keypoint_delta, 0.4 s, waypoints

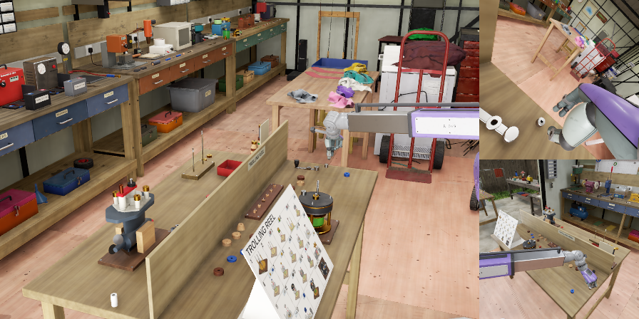R 415 844 2243, 1 100 1, 27 -1 96, 28, tips 15 27 122, 24 70 124, 6 69 123, -9 32 78, -18 32 70. Base. Camera 907, 0 36 93, 100 0 0

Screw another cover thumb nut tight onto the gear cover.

R496502505500500494494501505t500500500i500501500m500500500r500499499l500500500
